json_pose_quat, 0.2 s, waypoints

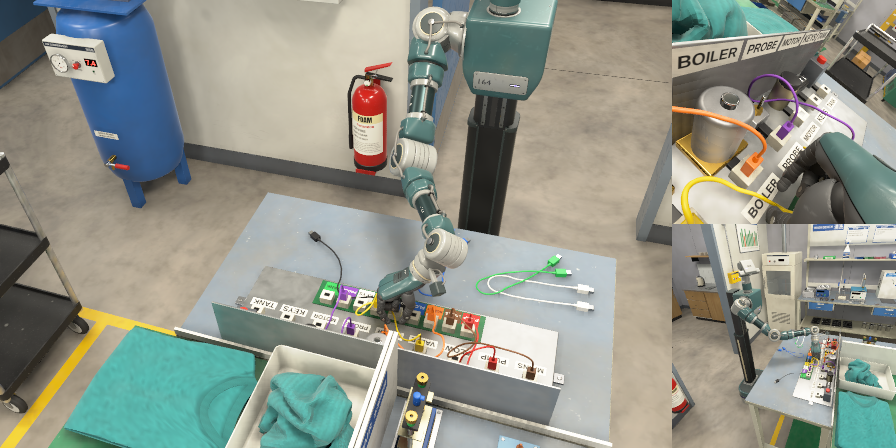R 683 -94 854, 13 4 -99, 25 -97 0, 7, tips 15 31 124, 16 63 125, 6 44 74, -10 40 65, -21 39 59. Base. Camera 1566 137 2003, -68 -28 -68, -33 94 -5
{"arm": {"position": [0.683, -0.094, 0.854], "rotation": [0.010, -0.990, -0.126, -0.069], "gripper": 0.007, "thumb": [0.015, 0.031, 0.124], "index": [0.016, 0.063, 0.125], "middle": [0.006, 0.044, 0.074], "ring": [-0.010, 0.040, 0.065], "little": [-0.021, 0.039, 0.059]}, "base": [0.000, 0.000, 0.000]}

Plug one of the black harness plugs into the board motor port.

{"arm": {"position": [0.683, -0.095, 0.838], "gripper": 0.010, "thumb": [0.014, 0.028, 0.125], "index": [0.015, 0.065, 0.126], "ring": [-0.010, 0.040, 0.066]}}
